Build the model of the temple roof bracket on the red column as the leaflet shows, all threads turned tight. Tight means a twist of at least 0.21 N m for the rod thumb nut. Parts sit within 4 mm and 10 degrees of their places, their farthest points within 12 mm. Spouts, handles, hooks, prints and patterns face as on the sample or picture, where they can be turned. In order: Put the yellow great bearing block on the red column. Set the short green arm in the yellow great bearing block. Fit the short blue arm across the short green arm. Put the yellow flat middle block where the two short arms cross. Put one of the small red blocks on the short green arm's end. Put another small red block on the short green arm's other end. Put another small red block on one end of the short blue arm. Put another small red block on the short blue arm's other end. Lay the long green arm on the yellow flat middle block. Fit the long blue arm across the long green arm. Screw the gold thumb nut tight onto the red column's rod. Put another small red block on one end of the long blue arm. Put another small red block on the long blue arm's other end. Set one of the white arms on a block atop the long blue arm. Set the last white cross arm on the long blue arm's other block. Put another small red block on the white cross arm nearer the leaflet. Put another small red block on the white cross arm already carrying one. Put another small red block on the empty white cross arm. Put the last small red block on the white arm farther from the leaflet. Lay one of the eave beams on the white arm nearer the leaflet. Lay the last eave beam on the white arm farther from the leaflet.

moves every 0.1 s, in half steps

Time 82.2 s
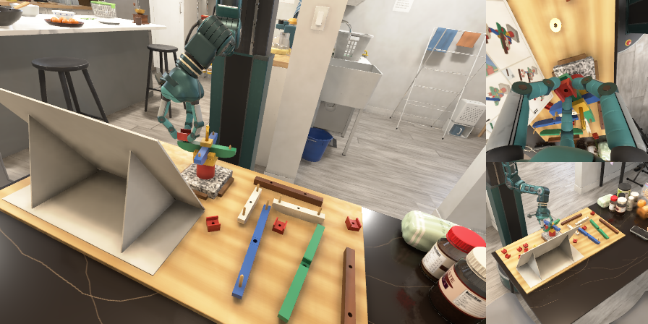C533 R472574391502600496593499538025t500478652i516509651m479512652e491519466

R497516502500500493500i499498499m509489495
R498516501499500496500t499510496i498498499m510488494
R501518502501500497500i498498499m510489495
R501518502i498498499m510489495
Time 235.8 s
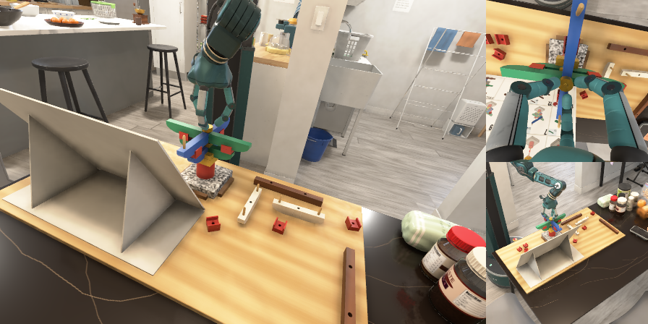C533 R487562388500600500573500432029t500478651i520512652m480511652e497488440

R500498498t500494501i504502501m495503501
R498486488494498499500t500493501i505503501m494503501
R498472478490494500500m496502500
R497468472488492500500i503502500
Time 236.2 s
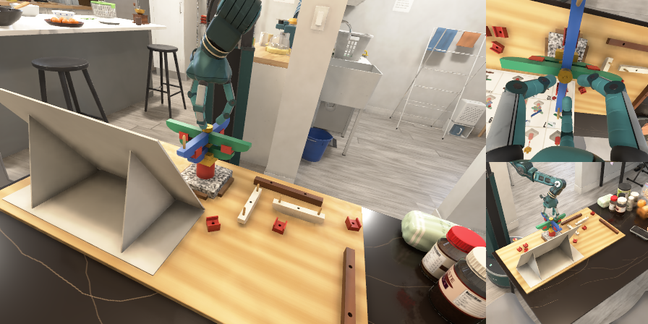C533 R487559385500600496575497434042t500471653i525514653m475515653e497490441

R499472474488492500500m499501500
R499484484
hold
hold
hold
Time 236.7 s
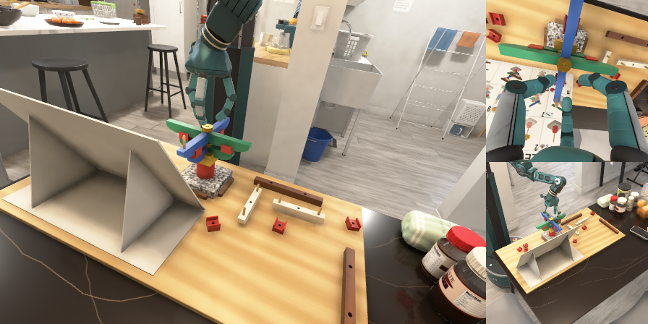C533 R487556382501600491577494436043t500470653i526515652m474515653e497490441

B500500504
B500500516
B500500533
R504500499 B500500550
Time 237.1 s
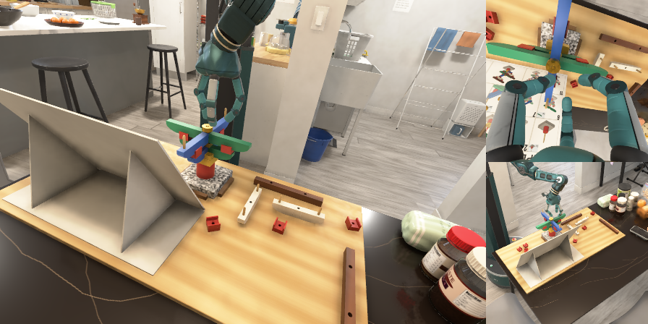C533 R495556382501600491580494440043t500470653i526515652m474515653e500490441

B500500563
B500500571
R502500502 B500500572
B500500569
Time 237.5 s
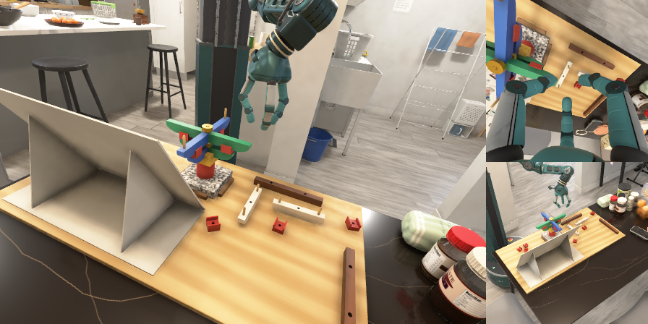C533 R524556385503600492590494457043t500470653i526515652m474515653e516490444

B500500561
B500500549
B500500533
R498500500 B501500515
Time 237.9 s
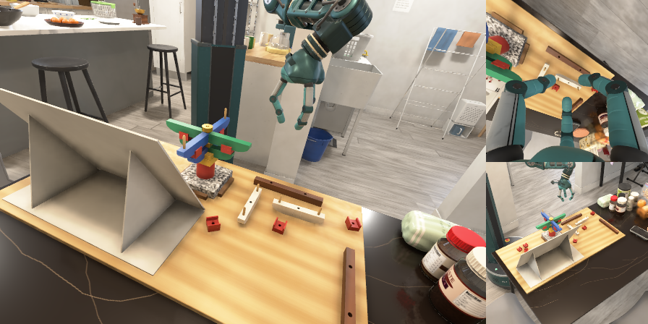C533 R541556391504600492595494469043t500470653i526515652m474515653e528490449

R496500497 B506500503
B517500498
R499500496 B531500499
B545500499
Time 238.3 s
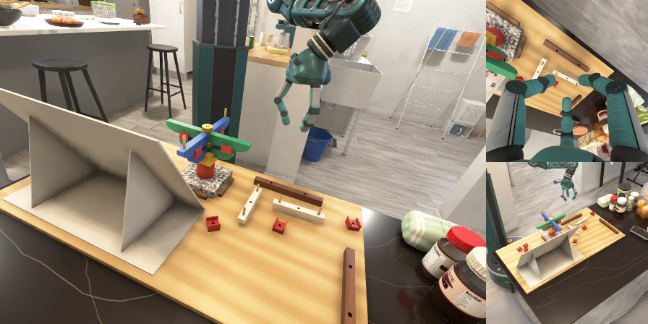C533 R544555384504600491595493469043t500470653i526515652m474515653e531490443

B555500500
B562500500
B565500501
B567500501
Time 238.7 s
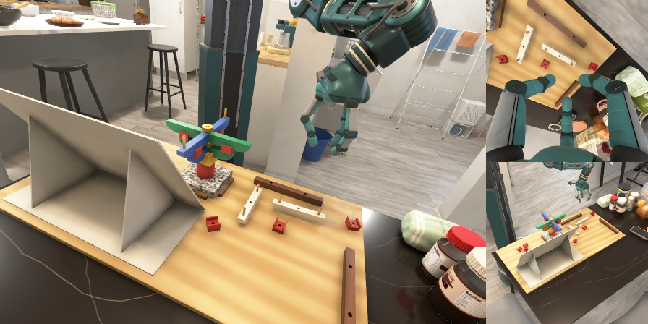C533 R556556360504600492595494469043t500470653i526515652m474515653e541490422

B564500501
B558500500
B549500500
B538500500
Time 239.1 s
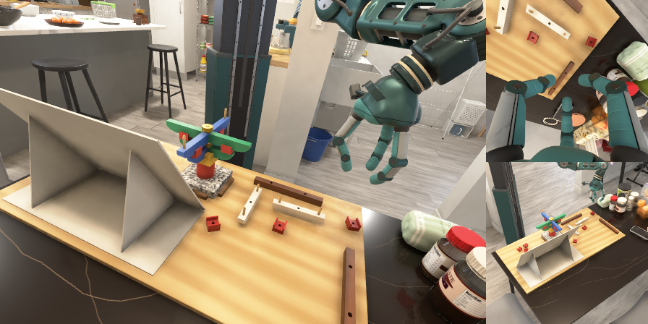C533 R566556339504600492595494469043t500470653i526515652m474515653e552490400

B524500500
B510500500
hold
hold
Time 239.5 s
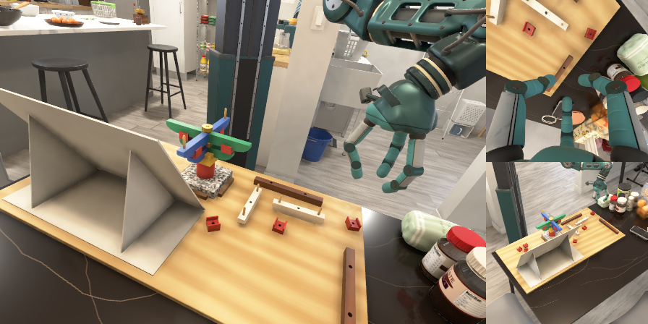C533 R568556336504600492595494469043t500470653i526515652m474515653e555490395

hold
R500502498
hold
hold
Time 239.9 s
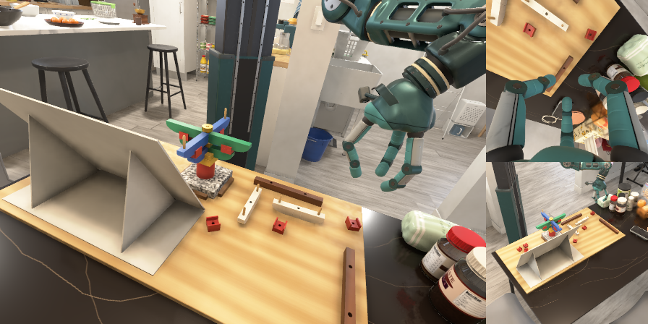C533 R568556336504600492595494469043t500470653i526515652m474515653e555490395

hold
hold
R489512506500486500500
R476528508502468502500
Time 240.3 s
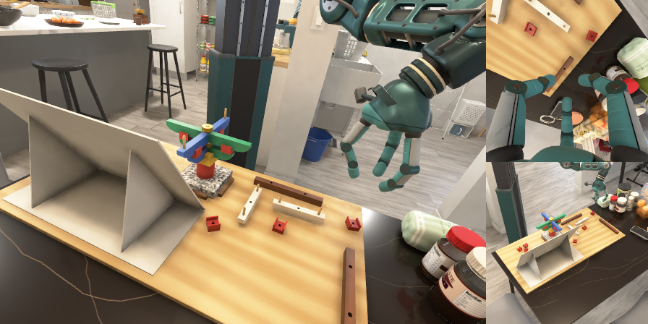C533 R566557337504600493597494475043t500470653i526515652m474515653e554491395

R461548513503448505500
R452558515503436505500
R445568522506426503500
R440570523506420503500
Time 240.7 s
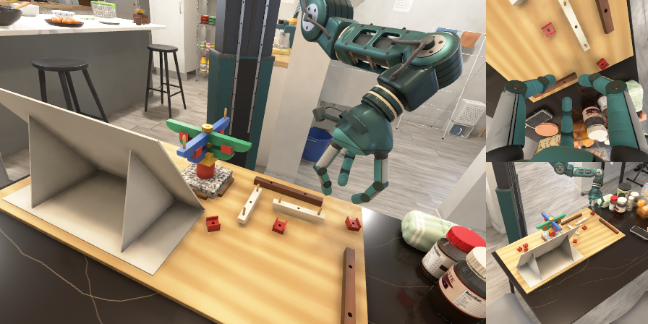C533 R557570340504600498598497521043t500470653i526515652m474515653e548501404

R438572525504418501500
R437574522504418501500
R439574521504420499500
R443570519502424498500
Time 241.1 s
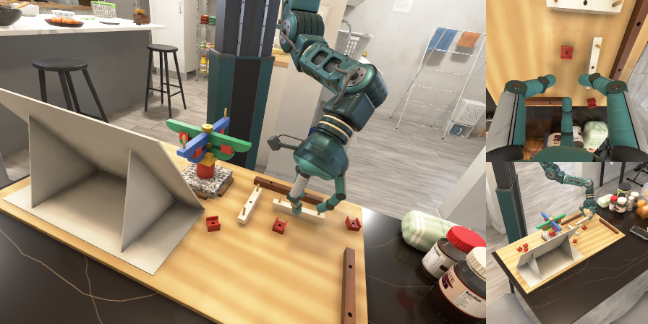C533 R544584345504600504571495570043t500470653i526515652m474515653e539510416

R452558517502436498500
R460548515502448498500
R472532509500464498500
R480522506500476498500
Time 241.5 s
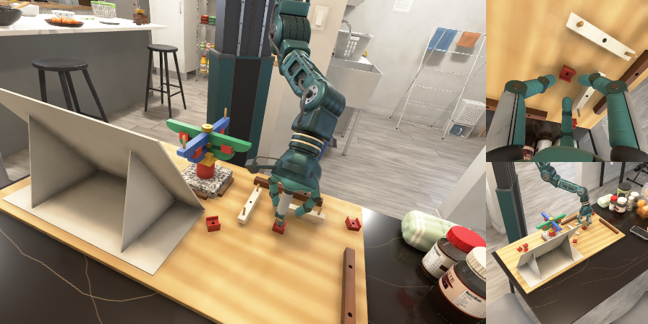C533 R537593347503600506543493590043t500470653i526515652m474515653e533513421

R491512502500488498500
hold
R500500500
hold
R500502502
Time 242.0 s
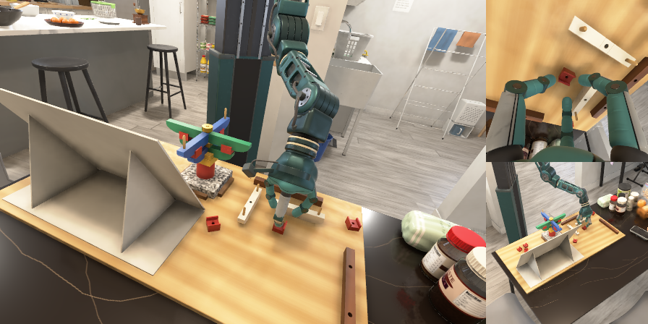C533 R536594348503600507540492591043t500470653i526515652m474515653e532513421

R502518500
R502534500
R502538498
R502534498
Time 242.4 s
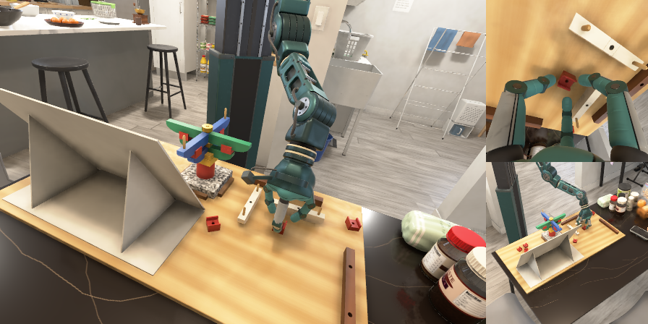C533 R536600348503600507541492591043t500470653i526515652m474515653e533512418

R502526500500500502500
R500520500
R500514500
R500510500
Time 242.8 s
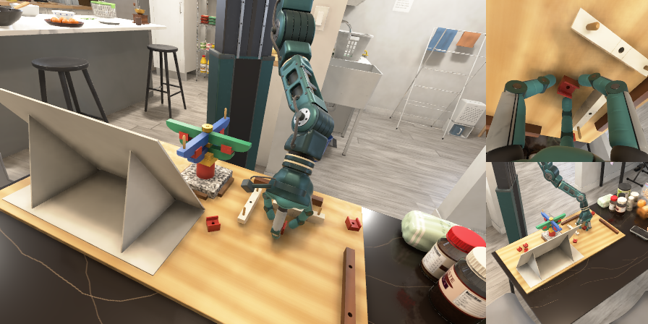C533 R536604348503600507541492591043t500470653i526515652m474515653e534510415

hold
R500502500
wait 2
Rt500499500
hold
R498502502
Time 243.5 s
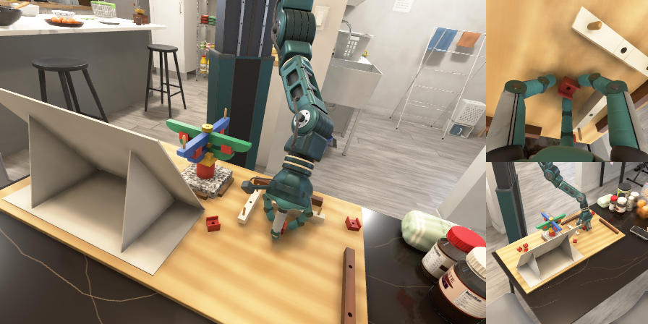C533 R536605348503600507541493591043t500470652i526515652m474515653e534510414

hold
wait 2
Rt500505500i496497500m504497500
Rt500509500i492495500
Rt500505500i496498500m505497500
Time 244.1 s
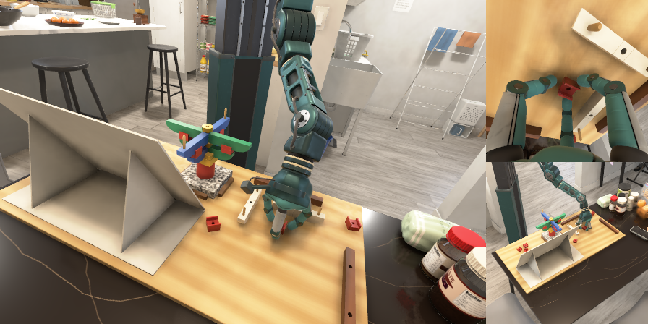C533 R536605348503600507540493591036t500474652i523513652m477513653e534510414

Rt500505500i496498500m505497500
Rt500501500i499500500m501499500
Rt500504499i494497498m505497498
Rt500508497i489494495m510494495
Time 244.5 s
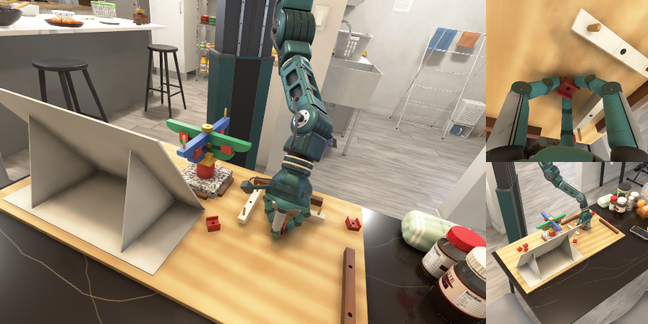C533 R536605348503600507541493591030t500477652i520512653m479512653e534510414

Rt500512494i484490491m516491491
hold
Rt500507496
Ri485491492
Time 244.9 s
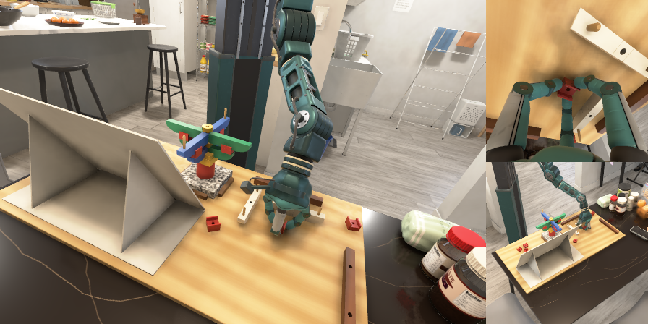C533 R536605348503600507541492591025t500482650i519511651m480511652e534510414

Rt500506497
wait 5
R500498498
hold
hold
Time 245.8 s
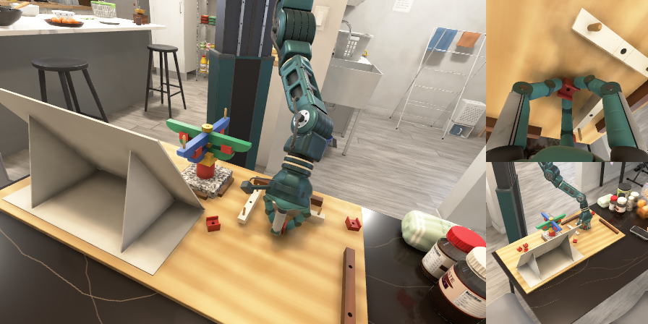C533 R536605347503600507541493591025t500482650i519511651m480511652e534509414

hold
R500490500t500506498i484492492m516492492
R498478502i484492492m516492492
R489464506500508500500i484492492m516492492
R474452509500518500500i484492492m516492492
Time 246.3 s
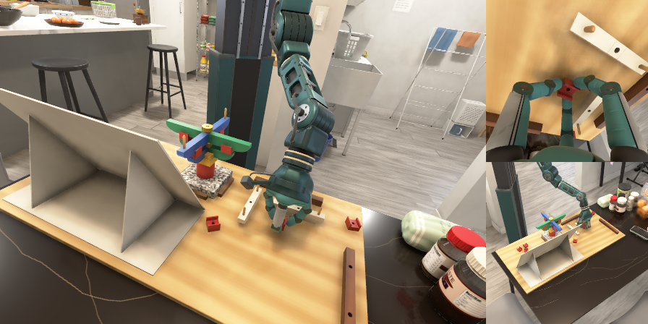C533 R535601348503600507542493590025t500482650i519511651m481511652e533511418

R455438513498534500500i484492492m516493492
R437430518498546502500i484492492m516493492
R424424522500556502500i484492492m516493492
R416422524500562500500i484492492m516493492
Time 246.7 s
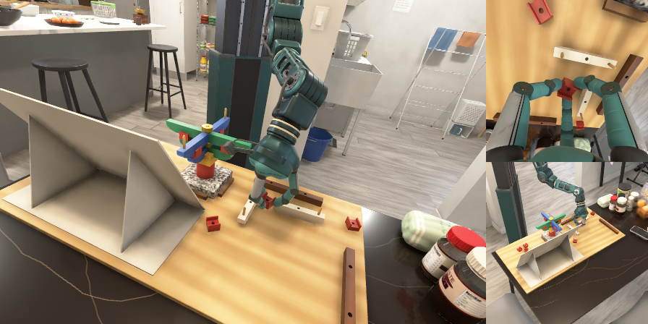C533 R524587351504600504567494574025t500482650i519511651m480511652e529515426

R414424524500566500500i483493492m516493492
R411426525500568500500i483493492m516493492
R414426524500566500500i483493492m516493492
R414426524500566500500i483493492m516493492
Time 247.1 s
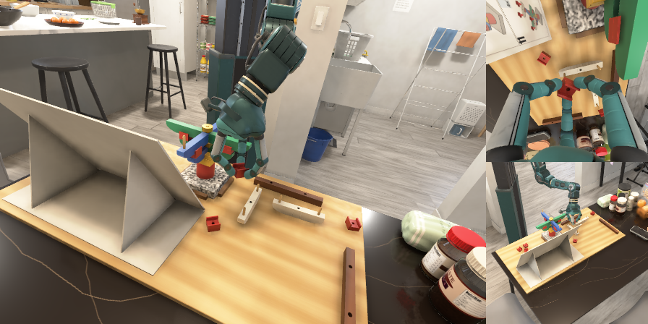C533 R506572356507600501593494537025t500482650i519511651m480511652e525515428

R412428523500566498500i483493492m516493492
R412430523502566498500i483493492m516493492
R416436522502564498500i483493492m516493492
R418440521502562498500i483493492m517493492
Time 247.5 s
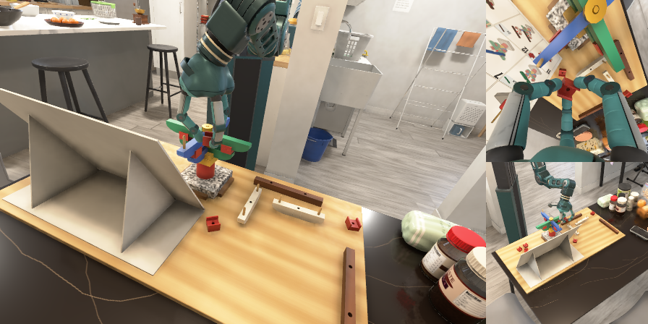C533 R489557361508600498599492491025t500482650i519511651m481511652e519513423

R429456519503554496500i483493492m517493492
R442472515501542496500i483493492m517493492
R466500510500526498500i483493492m517494492
R487520504i483493492m517494492
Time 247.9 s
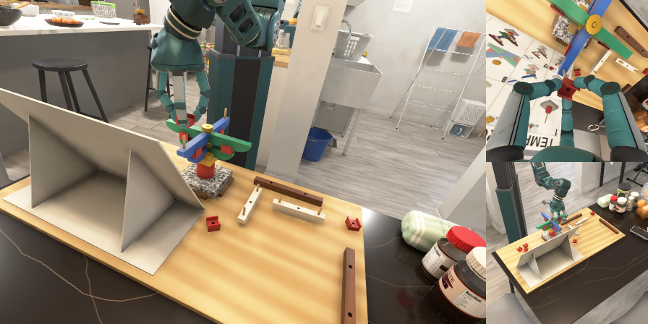C533 R477552364509599495592489461025t500482650i519511651m481511652e513511419

R500520502i483493492m517494492
R502508500i483493492m517494492
Ri483493492m517494492
Ri483493492m517494492
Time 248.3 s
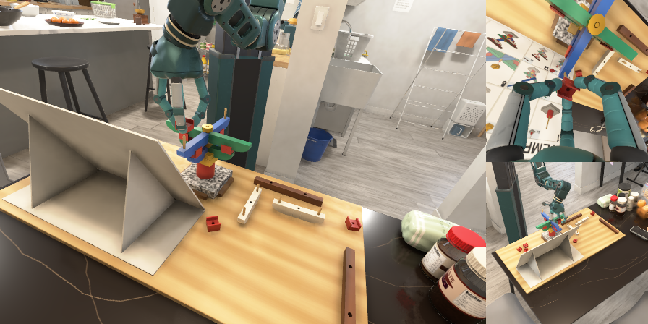C533 R477554365509599495591490461025t500482650i519511651m481511652e513511419

Ri483494492m517494492
Ri483494492m517494492
R500500500i483494492m517494492
Ri482494492m517494492
R500502500i482494492m517494492
R498508500502498500500i482494492m517494492
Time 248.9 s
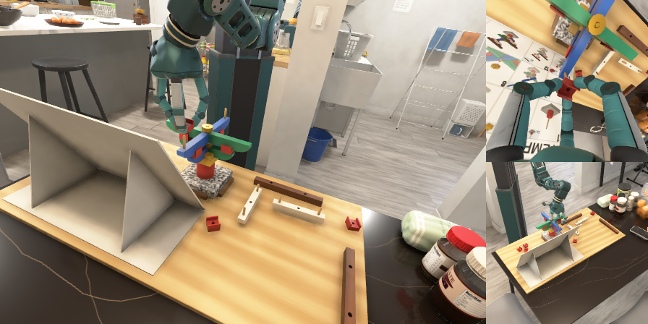C533 R477554365509599495591490461025t500482650i519511651m481511652e513511419

R498514500502496500500i482494492m517494492
R498514500502496500500i482494492m517494492
R500512500i482494492m517494492
R500510500i482494492m517494492
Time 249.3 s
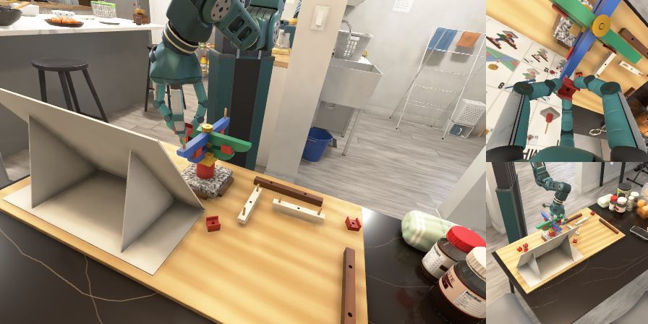C533 R476557365509600497592491463025t500482650i519511651m481511652e513511419

R500512500t500505498i482494492m517494492
R500516500i482494492m518494492
R500516500i482494492m518494492
R500512500i482494492m518494492
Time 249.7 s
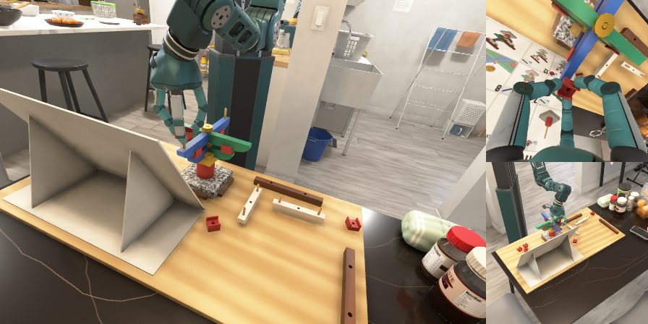C533 R477559364509600497592491463025t500482650i519511651m481511652e513511420

Ri482494492m518494492
Ri482494492m518495492
R500504500i482494492m518495492
R500506500i482494492m518495492
R500512500i482494492m518495492
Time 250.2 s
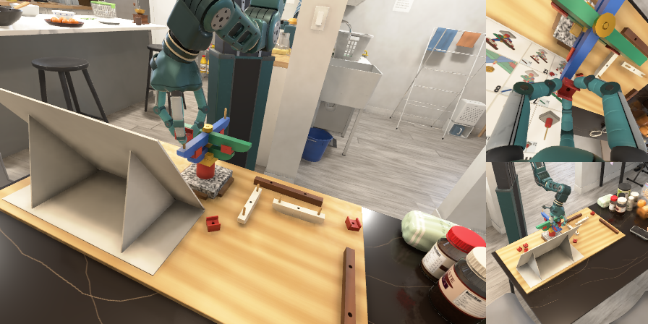C533 R477560364509600497592491463025t500482650i519511651m481511651e513511420

R500518500i482494492m518495492
R500522500i482494492m518495492
R500524500i482494492m518495492
R500524500i482494492m518495492
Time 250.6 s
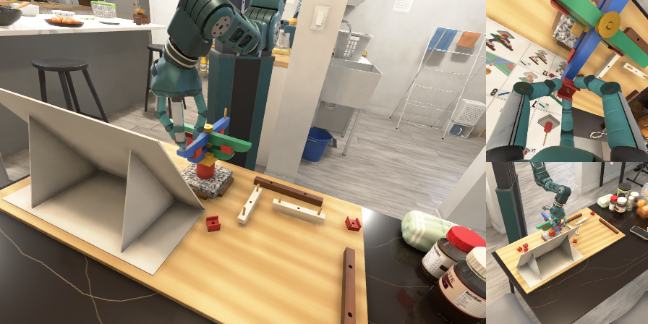C533 R477563365509600497592490463025t500482650i519511651m481511651e514511420

R500524500i482494491m518495492
R500524500i482494492m518495492
R500522500i482495492m517495492
R500516500i482495492m517495492
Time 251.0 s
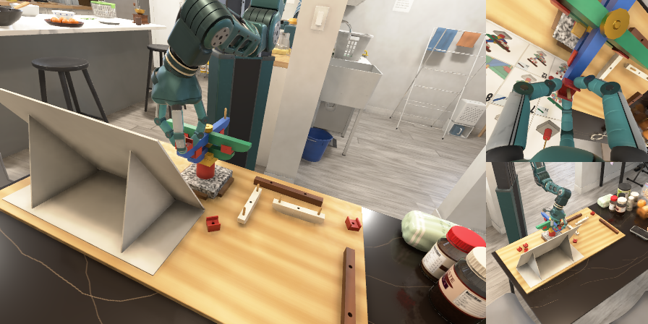C533 R476566364509600497592491463024t500482650i519511651m481511651e514511420

Ri482495492m517495493
R500508500i482495492m517495493
R500506500i482495493m517495493
R500502500i482495493m517495493
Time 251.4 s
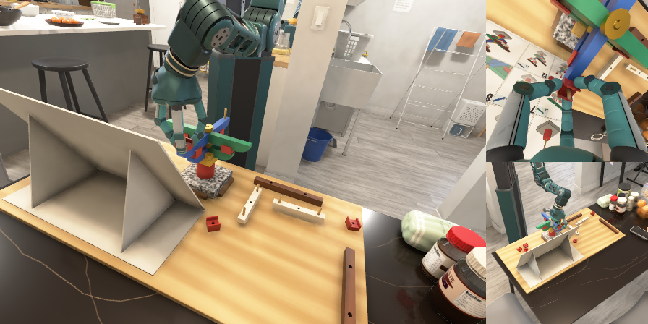C533 R476566364509600497592490463024t500482650i519511651m481511651e514511420

R500500500t500504498i482495492m517496493
Ri482495492m518495493
Ri482495492m518495493
Ri482495492m518495493
Ri482495491m518495492
Rt500503499i486496494m513496494
Rt500501500i495499499m505499499
Rt500499500i501500500m499500500
Rt500499500
Rt500498500i501501500m499501500
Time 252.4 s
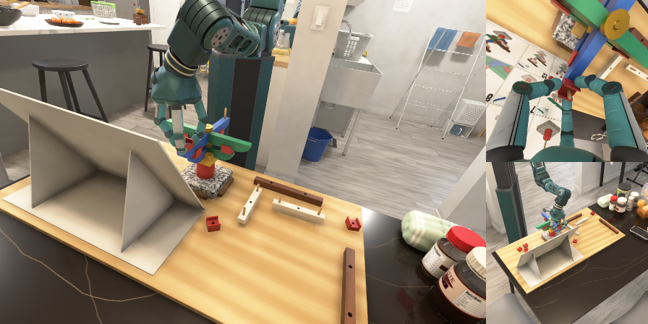C533 R476566365509600497592490463028t500481651i520512651m479512652e514511420

Rt500497500i502501500m498501500
hold
hold
Ri502501500m501500500
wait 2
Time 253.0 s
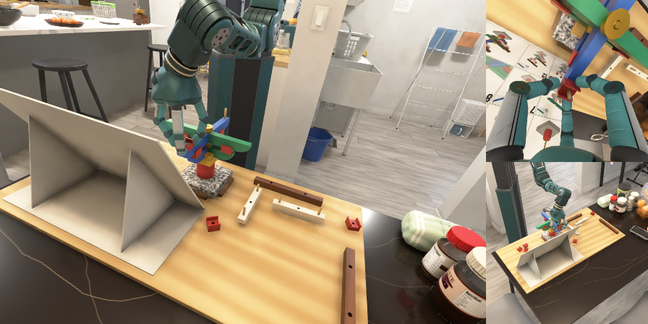C533 R476566364509600497592491463032t500478651i522513651m478513652e514511420

R500476500t500495501i505503501m498501500
R504450501500498500500t500494501i506503501m497502500
R519426496500486500500t500494501i503502501
R540428494500470500500t500496501m497501501
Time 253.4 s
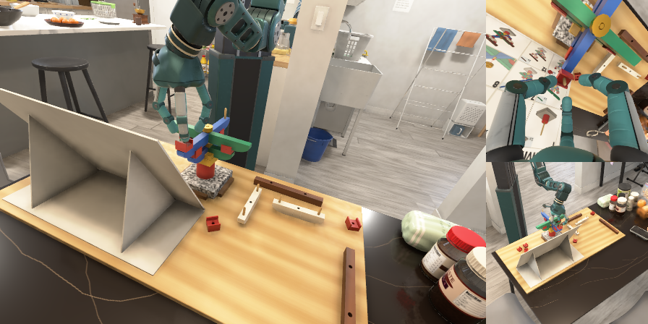C533 R479556364509600497594491468042t500472652i527515652m475514652e514511420

R572468488500446502500
R595522484499428504500
R607560482499418504500
R603572482500418502500
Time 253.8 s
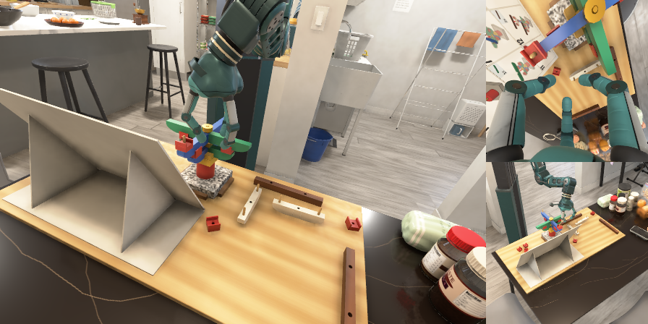C533 R498560361507600501598493518043t500470652i526515652m474515653e522514426

R601578483500420500500
R597578482500422500500
R597578484500424500500
R593574484498426498500
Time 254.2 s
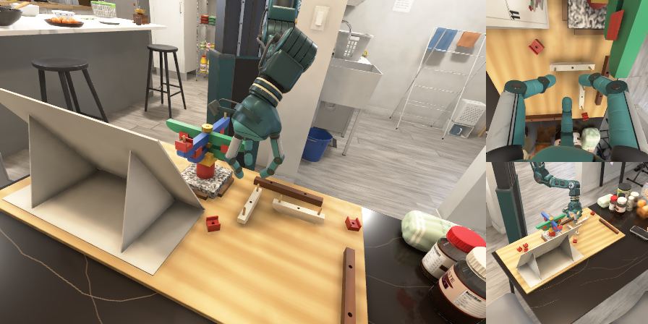C533 R517576358504600506575493566043t500470652i526515652m474515653e527516432

R584568486501434496500
R570556487501446496500
R551540490498462498500
R534528494498474498500
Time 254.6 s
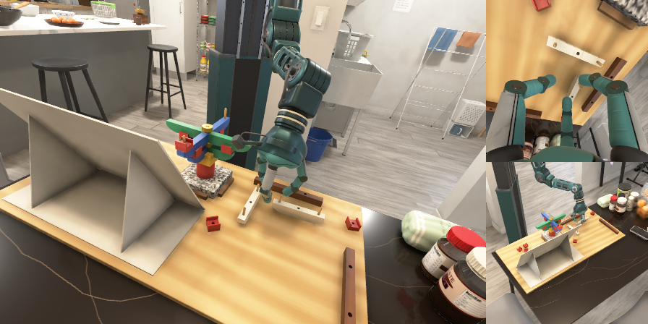C533 R530586355503600507547492588043t500470652i526515652m474515653e530516432

R517514497500486498500
R506504499
hold
hold
B500500501
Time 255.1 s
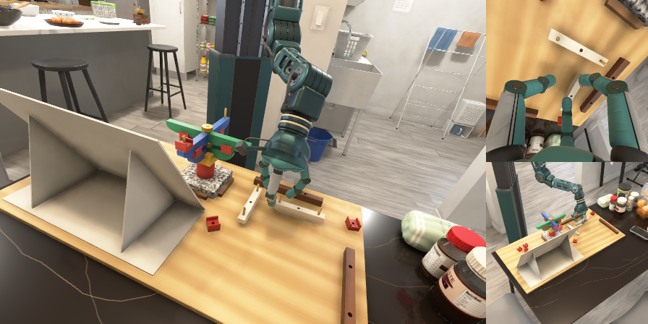C533 R532587355503600508543491590043t500470652i526515652m474515653e530516431

B503500509
B508500524
B513500542
R505502497 B518501557
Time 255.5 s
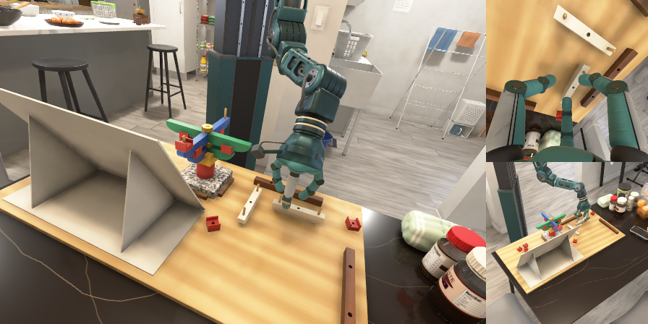C533 R542587354503600508536491593043t500470652i526515652m474515653e534516429

B521501568
R504502499 B523502573
B522502571
B521501565
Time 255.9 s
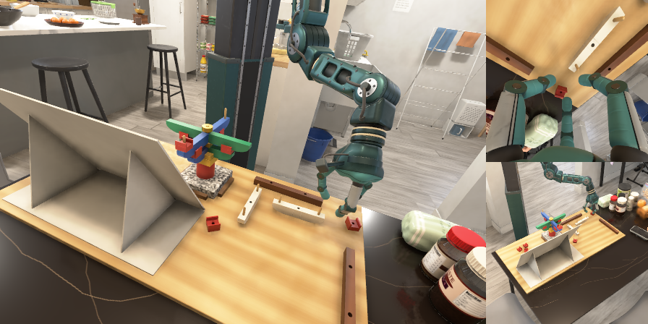C533 R571587353501600509517491598043t500470652i526515652m474515653e547516426

B518501555
B513501542
B508500525
R497498501
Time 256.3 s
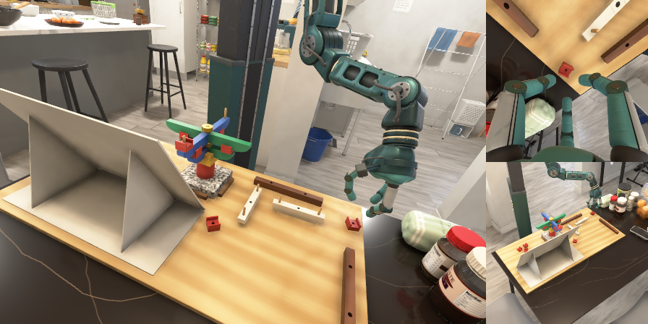C533 R586587355500600509507491599043t500470652i526515652m474515653e555516425

R496498499498500499500
hold
hold
hold
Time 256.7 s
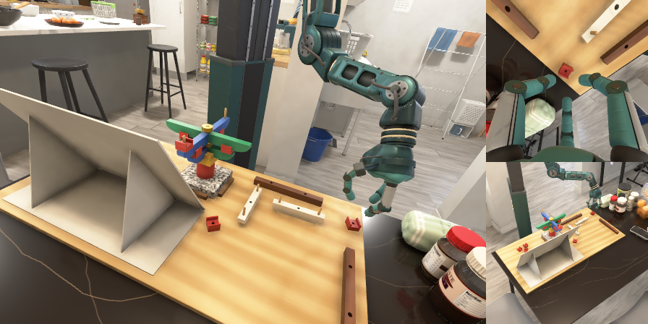C533 R584587355500600508507492599043t500470652i526515652m474515653e555516425

hold
R503518499
R500534500
R500538500
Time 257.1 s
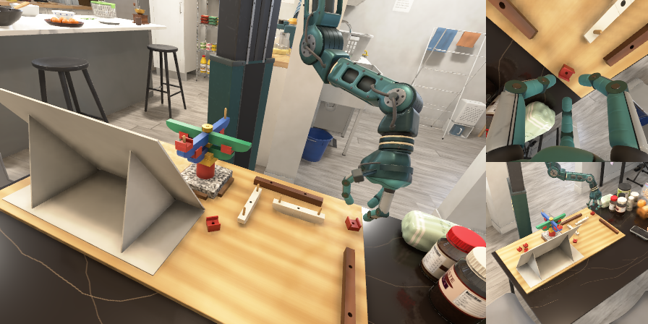C533 R585592355500600508507492599043t500470652i526515652m474515653e555516424

R500530500
R501516498
hold
R500500500
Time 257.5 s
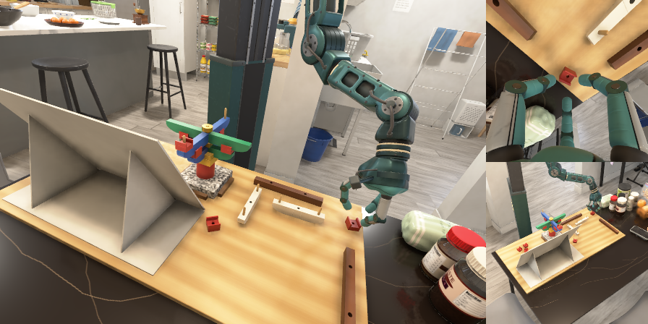C533 R585595354500600508507492599043t500470652i526515652m474515653e556516423

hold
hold
hold
R499518502
R499534502500502500500
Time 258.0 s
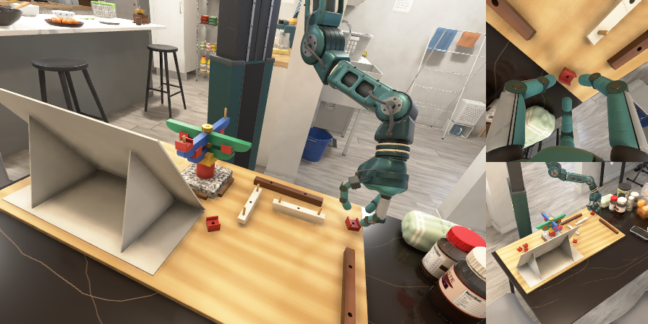C533 R585596354500600508507492599043t500470652i526515652m474515653e556516422

R499540502
R498532499
R501526498
R500520500
